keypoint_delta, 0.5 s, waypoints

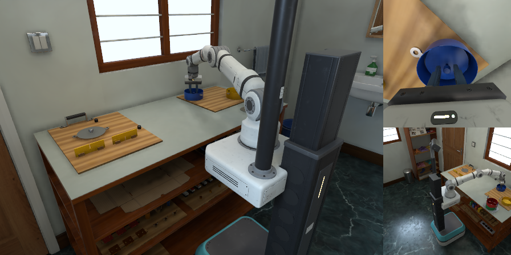R 10 495 1579, 2 99 17, -99 1 10, 31. Base. Camera 541, 0 43 90, 100 1 0

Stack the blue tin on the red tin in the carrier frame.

R539455506477500508511500494 B500500500
